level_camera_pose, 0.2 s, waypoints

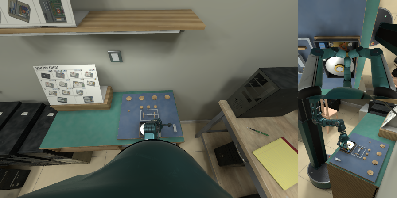R 44 776 267, 1 100 1, -47 1 -88, 8, tips 0 -13 135, 10 6 136, -11 6 136. Base. Head 7 54. Camera 1673, 0 81 59, 100 0 0
R511694317501600501453501412008t500500500i500500500m500500500 B500500500 E500500

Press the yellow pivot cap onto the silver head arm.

R511694317500600500453500412004t500501500i499498500m502497499
